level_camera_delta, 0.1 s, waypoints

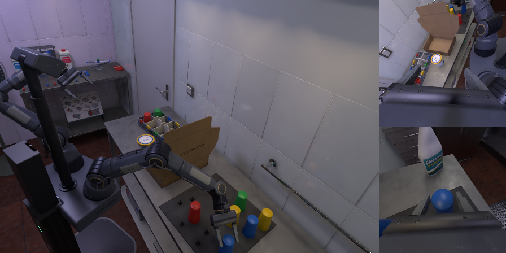R 222 979 564, 23 64 -73, -95 -1 -30, 64. L -556 612 1197, 74 66 -16, -51 40 -76, 110. Base. Camera 1982, 3 57 82, 100 -6 0

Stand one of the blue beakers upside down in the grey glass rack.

R500504499500500500500 L499500501500500500500 B500500500
